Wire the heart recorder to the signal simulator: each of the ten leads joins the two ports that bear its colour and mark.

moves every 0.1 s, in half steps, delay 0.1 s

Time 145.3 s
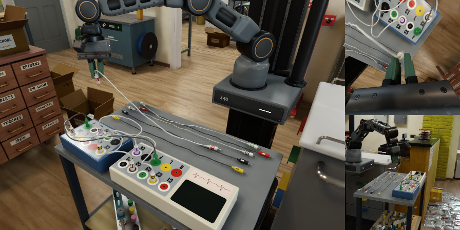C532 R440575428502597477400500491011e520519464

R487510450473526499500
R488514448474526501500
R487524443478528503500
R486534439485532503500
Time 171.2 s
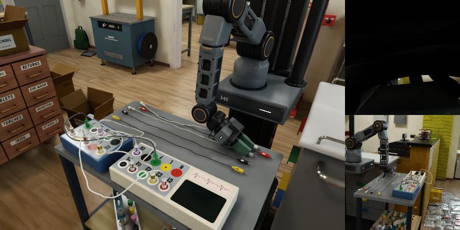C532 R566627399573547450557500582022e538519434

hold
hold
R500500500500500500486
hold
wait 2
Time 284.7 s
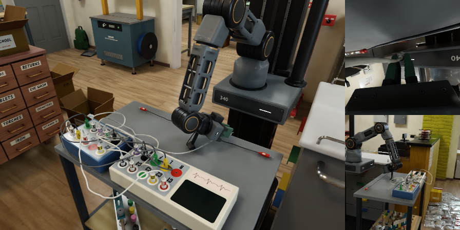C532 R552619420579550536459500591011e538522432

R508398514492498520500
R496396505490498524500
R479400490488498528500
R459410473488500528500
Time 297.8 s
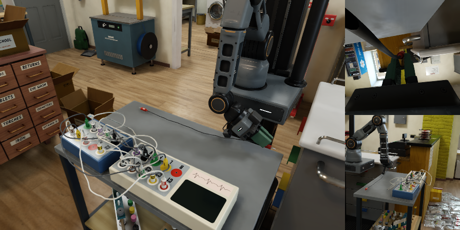C532 R578615397572553456552500586011e552508435

R472428485513474525500
R466434482511476526500
R461440479511476526500
R455448478511474526500
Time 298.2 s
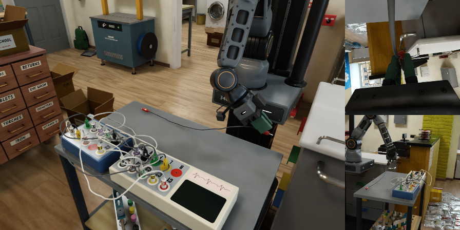C532 R572599393567569474535501594011e562495447

R450454477508474526500
R445460477507476527500
R444466476505476528500
R443472474505474528500
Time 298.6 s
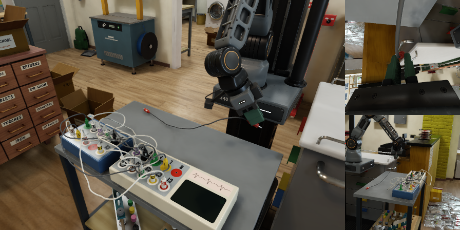C532 R561589388555583490517500599011e564492450

R441478475502474528500
R441480475501476529500
R442482477501476529500
R442484477499474527500
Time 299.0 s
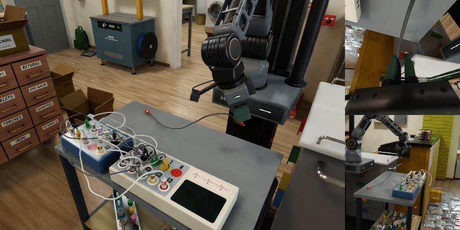C532 R548584383537593501498500600011e564494447

R440484476497474527500
R441486478495476528500
R441486478493476529500
R441486478493476529500
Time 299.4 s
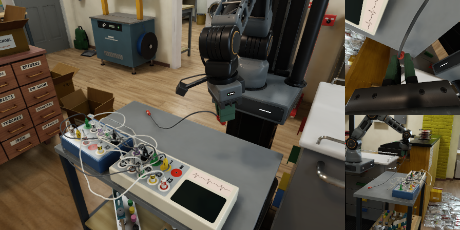C532 R535581378517599503479500598011e563496444

R440488481492476527500
R440492481491474526500
R440498481489474527500
R440510481487476526500
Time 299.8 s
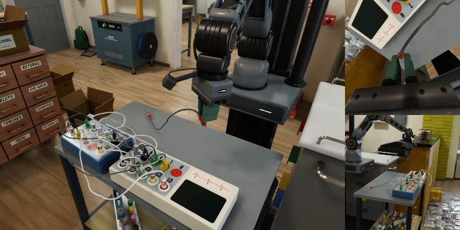C532 R522578373497600499461500592011e562497443

R444522483487476526500
R453540484486476525500
R465562488482480527500
R475580493481486528500
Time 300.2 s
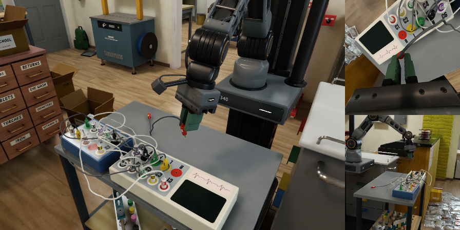C532 R511585369479597486445500584011e560498442

R487592495481492528500
R495594496485496520500
R498584494491498511500
R498560497495500506500
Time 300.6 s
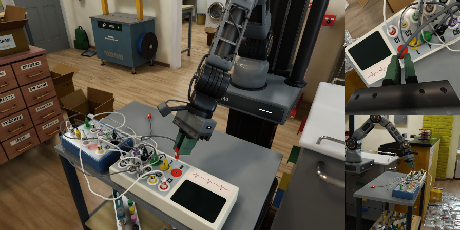C532 R508604368464589473440500580011e558502438

hold
R501504502
hold
hold
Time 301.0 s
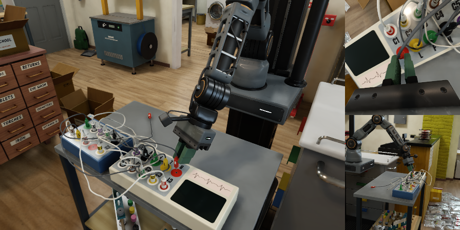C532 R508609368462588472440500580011e556505435

hold
R500500500
R502506499497500500500
R502512499
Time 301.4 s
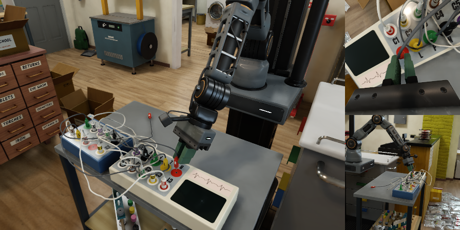C532 R508609368462588472440500580011e556506435

R500514500
R499512498
R499512498
R500512500
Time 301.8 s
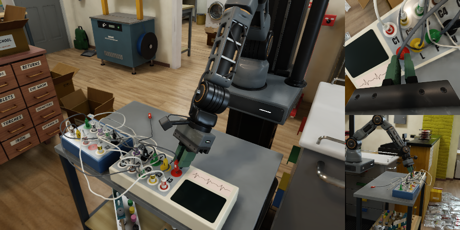C532 R508612367462588471440501580011e555507433

R501516502
R501522502500500500500
hold
hold
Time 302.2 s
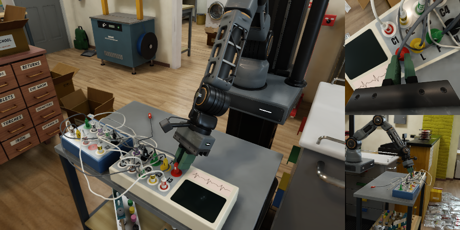C532 R508614368461587470441501580011e555508433

hold
R501520502503500498500
R502530503505500497500
R502536506
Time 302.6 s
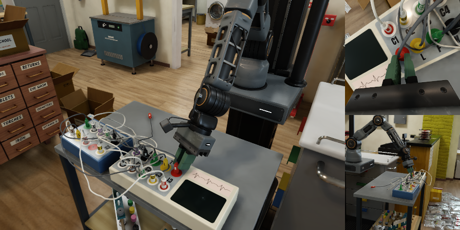C532 R508614368461587470441501580011e555508432

R502538506505500494500
R505536507
R503534505
R502520503504500495500
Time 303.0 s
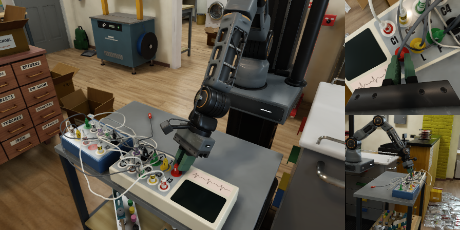C532 R508615368461587470440501580011e554509432

R501504502502500496500
R500502500
R500500500
hold
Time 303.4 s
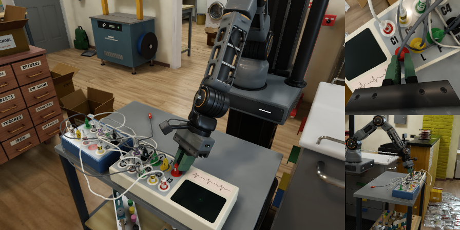C532 R508615368462588471440501580011e555509432

R500500500500500500500
hold
hold
R500500500500500500510
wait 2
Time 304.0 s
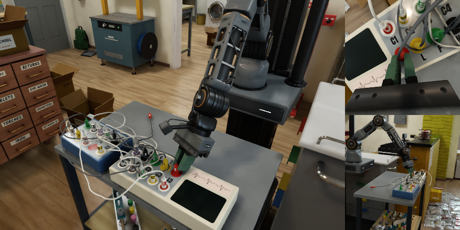C532 R508615368462588471440501580011e554509432

hold
hold
hold
R501494502
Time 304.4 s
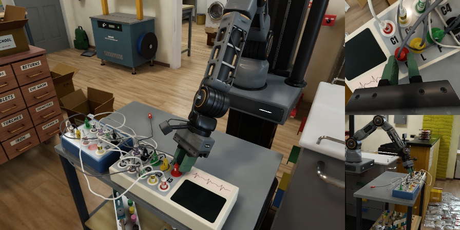C532 R508615368462588471440501580021e554509432

R510464508502500496500
R519430513508500490500
R523408518515502482500
R524402520519500475500
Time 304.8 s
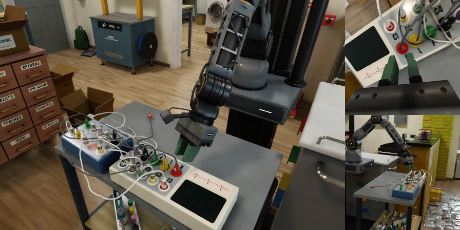C532 R510605370466590474441501581021e557504436

R523402526521498471500
R518408536521494471500
R503432554522488472500
R489460568521480473500
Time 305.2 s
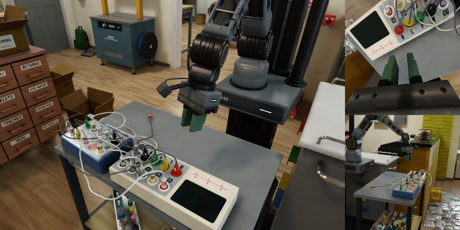C532 R514585376485598488438501579021e561496445

R479486571518474477500
R475502569519472482500
R473514565520474483500
R471518564520474483500
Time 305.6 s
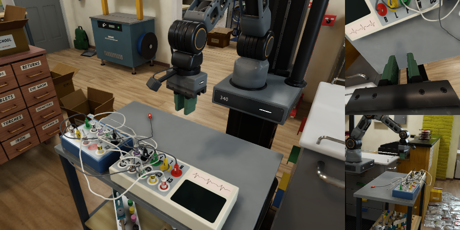C532 R511582389500600499426501568021e557495450

R471520564521472485500
R470520562522472487500
R471520559522472487500
R471520559522472490500
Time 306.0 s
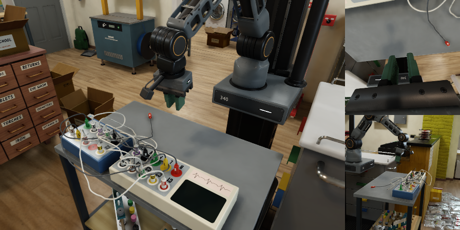C532 R503587405511598518413501549021e551498450

R472520561523472491500
R472520558523474491500
R471520557524474493500
R470520558525472494500
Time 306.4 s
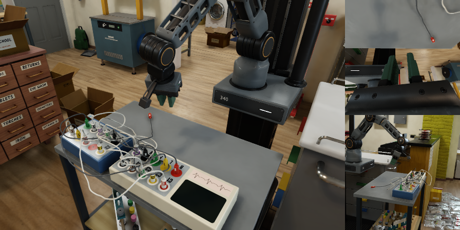C532 R497591418512592536405501530021e546501449

R470520558524472496500
R471520557524472496500
R473520556525472497500
R473520556526472499500
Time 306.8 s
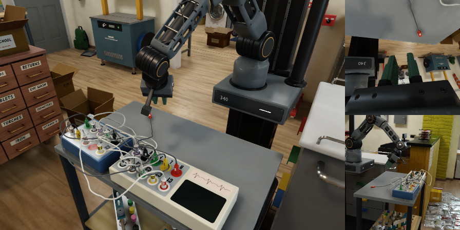C532 R491596430506584554400501509021e541505448

R473522556526472502500
R473522556526472502500
R472522554524472503500
R473524553523472506500
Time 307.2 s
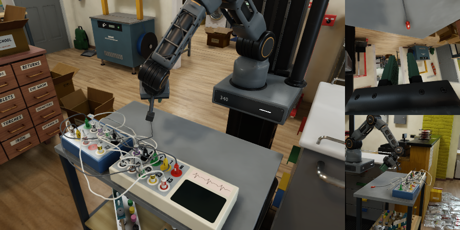C532 R485601442492572569401501488021e538507447

R475528552523472506500
R477530550525472507500
R477534550523472508500
R476540549521472510500
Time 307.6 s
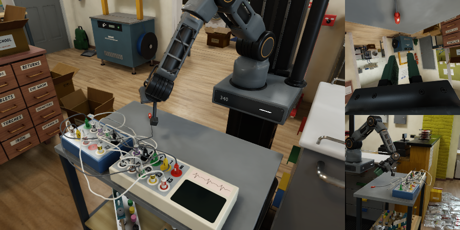C532 R479607454474558577405500468021e535511447

R480552541517476507500
R485558530513480505500
R493538517
R499514506501496502500
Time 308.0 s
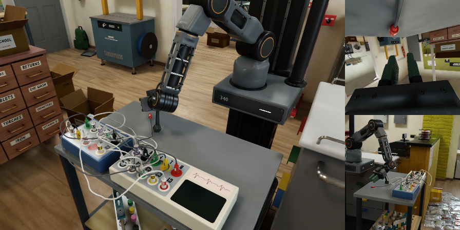C532 R475618462459547578412501453021e529518446

hold
hold
R505500497500514500500
R511500492500528500500
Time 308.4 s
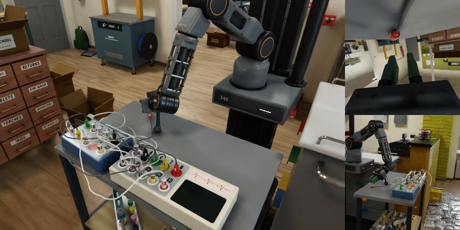C532 R475618462459547578412500453021e528519445

R514504488500532500500
R514506488500532500500
R513514491500532500500
R511520492500528500500
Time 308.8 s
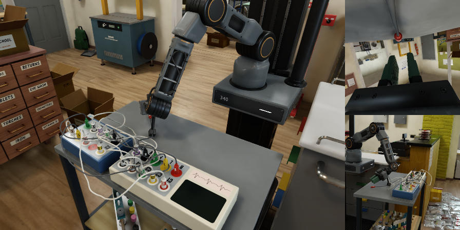C532 R478619460478547586403500475021e527524444

R507514495500516500500
R503504498
hold
hold
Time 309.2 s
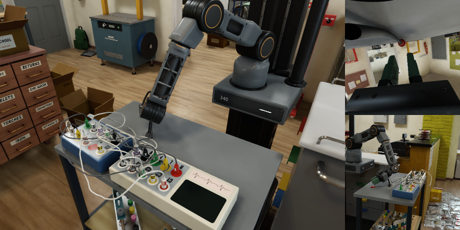C532 R480622459487547587401500485021e525528442

R493510500500498500500
R490518500500496500500
R492522499
R497518500
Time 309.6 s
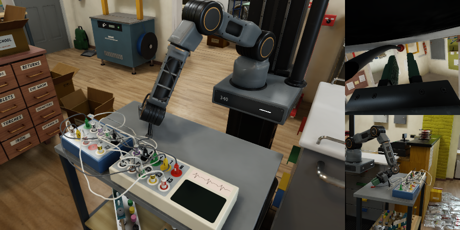C532 R478624459486547587401500484021e524530442

R500514500
R500510500
hold
hold
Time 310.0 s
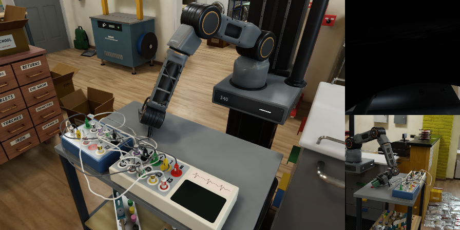C532 R478627459486547587401500484021e523532442

hold
R500500500500500500487
hold
hold
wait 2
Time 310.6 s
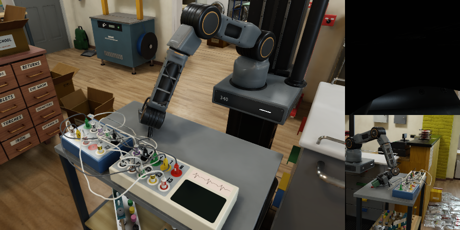C532 R478627459486547587401500484012e523532441

hold
R500480500497500500496
R498446501494502499500
R500418503489504498500
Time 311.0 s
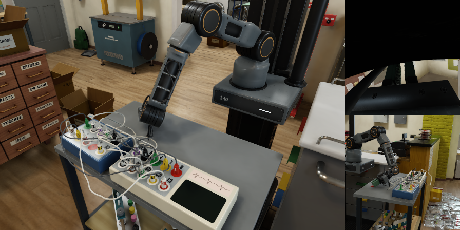C532 R478624459486548586401500484011e524531442

R500404503482506498500
R496400501473510497500
R493400497468512496500
R489402491466512497500
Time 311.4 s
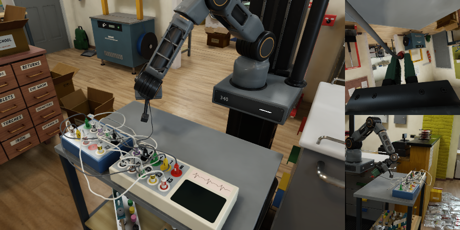C532 R477603459491562578401500489011e530513450

R482406478466512497500
R475414464466512497500
R468426451467512498500
R463440443466512500500
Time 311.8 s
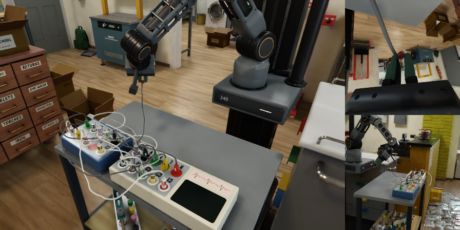C532 R473584453499580560400500498011e538502458

R459456434464510501500
R455472429465510502500
R454484427465512502500
R453492426465512502500
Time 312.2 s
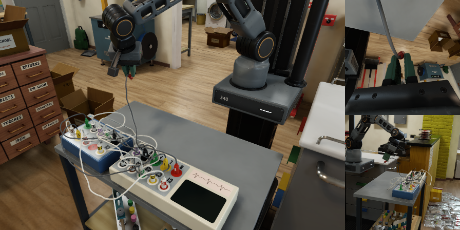C532 R464575438502593537400500506011e536504458

R453498426465512502500
R455502424465512505500
R455504424466512507500
R456508426466512507500
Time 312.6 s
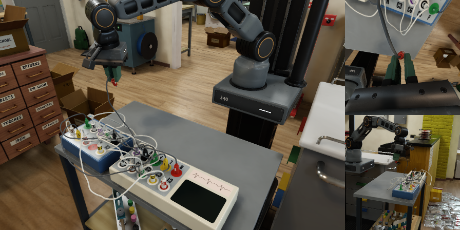C532 R454574422502599512401500515011e529512455

R456514426466512507500
R457524428464512508500
R459540431464512508500
R467560442465510510500
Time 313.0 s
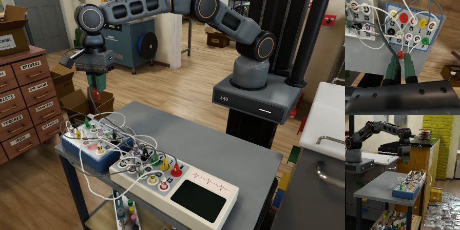C532 R445577406497599486403500523011e522522452

R477580457465508510500
R488592472467508508500
R494602485470504509500
R496600491479502508500
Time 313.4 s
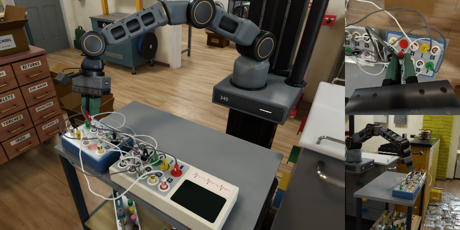C532 R440594397490592462404501528011e520527452

R498586494488502504500
R501560494
R502528499
hold
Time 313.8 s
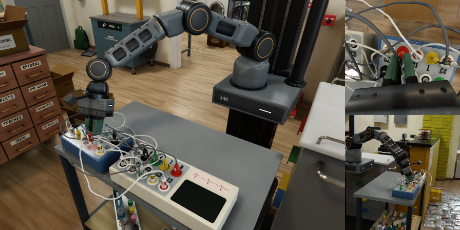C532 R440609396487588455404500529011e517532452

hold
hold
hold
R500500500
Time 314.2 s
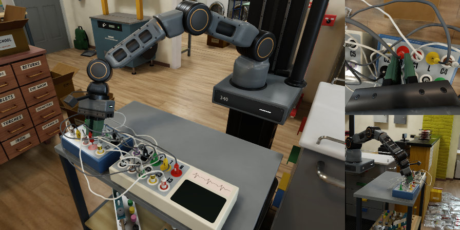C532 R440609396487589455404500529011e517532452

hold
R500504500
R500508500
R499510498
R499512498
R500512500
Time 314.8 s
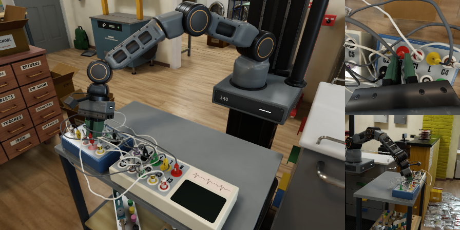C532 R440610396487589455404500529011e517533452

R500512500
R500514500
R500520500
R500522500
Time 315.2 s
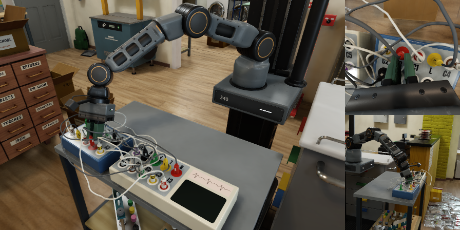C532 R440612396487588455404500529011e516534452

hold
R501514502
hold
hold
R501518502
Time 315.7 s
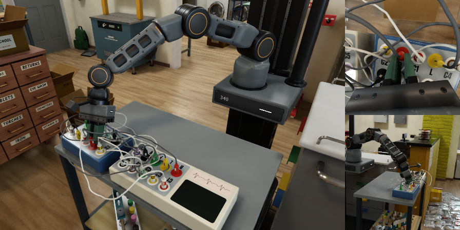C532 R440614396486588454404500529011e516535452

R504526502503500498500
R507536503505500497500
R507544503507500493500
R509552503
R509554503509498491500
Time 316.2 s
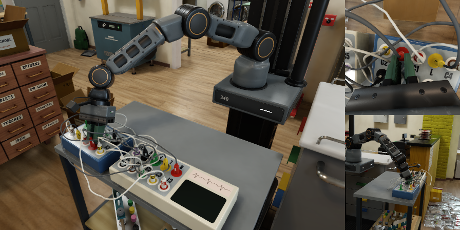C532 R440615396486588454404501529011e516536452

R511556505
hold
R507536503508500494500
R503510500506500498500
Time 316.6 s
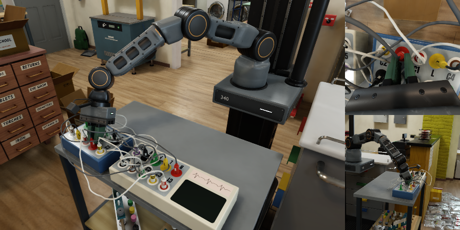C532 R440616396487588453404501529011e516536452

R500498500504500502500
hold
hold
R500498500500500500500
